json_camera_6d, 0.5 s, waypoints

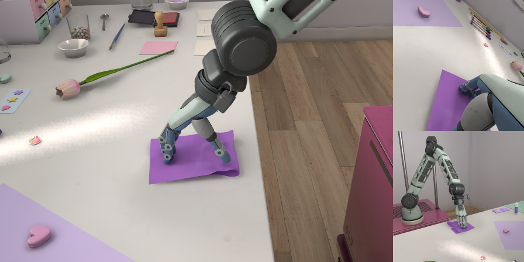R -1 43 719, 20 86 47, -93 2 36, 81, tips 13 -11 103, 17 89 104, 4 90 105, -10 90 102, -24 88 86. Camera 1182, -4 -84 -54
{"arm": {"position": [-0.001, 0.043, 0.719], "rotation": [-0.303, 0.508, -0.806, -0.931, 0.021, 0.363], "gripper": 0.081, "thumb": [0.013, -0.011, 0.103], "index": [0.017, 0.089, 0.104], "middle": [0.004, 0.090, 0.105], "ring": [-0.010, 0.090, 0.102], "little": [-0.024, 0.088, 0.086]}}

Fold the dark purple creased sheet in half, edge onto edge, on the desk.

{"arm": {"position": [-0.021, 0.043, 0.719], "rotation": [-0.304, 0.507, -0.807, -0.931, 0.020, 0.363], "gripper": 0.081, "thumb": [0.013, -0.010, 0.103], "index": [0.018, 0.089, 0.104], "middle": [0.003, 0.090, 0.106], "ring": [-0.011, 0.089, 0.102], "little": [-0.023, 0.087, 0.086]}}
